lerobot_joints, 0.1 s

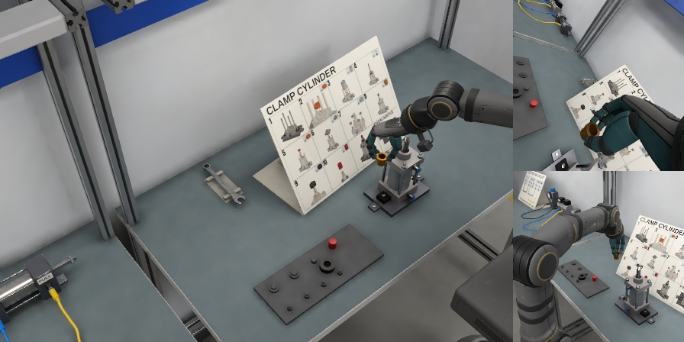R joints -31 -6 -7 104 0 45 -1, 441 185 219, 0 0 -100, 91 42 0, 18, tips 12 24 104, 20 55 105, 5 53 105. Torso joints 511. Base. Camera -191 990 1220, 56 -40 -72, -61 -79 -3
{"j1.pos": -31.0, "j2.pos": -6.5, "j3.pos": -6.8, "j4.pos": 104.4, "j5.pos": 0.0, "j6.pos": 45.0, "j7.pos": -0.9, "grip.pos": 22, "thumb_x.pos": 12.1, "thumb_y.pos": 23.5, "thumb_z.pos": 104.3, "index_x.pos": 20.2, "index_y.pos": 54.7, "index_z.pos": 105.4, "middle_x.pos": 4.6, "middle_y.pos": 53.2, "middle_z.pos": 105.4, "t1.pos": 510.9, "forward.pos": 0.0, "left.pos": 0.0, "turn_left.pos": 0.0}

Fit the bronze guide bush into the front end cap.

{"j1.pos": -27.4, "j2.pos": -8.6, "j3.pos": -10.9, "j4.pos": 100.9, "j5.pos": 0.9, "j6.pos": 50.6, "j7.pos": -3.8, "grip.pos": 4, "thumb_x.pos": 13.7, "thumb_y.pos": 41.3, "thumb_z.pos": 98.4, "index_x.pos": 18.2, "index_y.pos": 44.9, "index_z.pos": 102.5, "middle_x.pos": 4.5, "middle_y.pos": 44.9, "middle_z.pos": 102.2, "t1.pos": 510.9, "forward.pos": -0.1, "left.pos": -0.2, "turn_left.pos": 0.0}
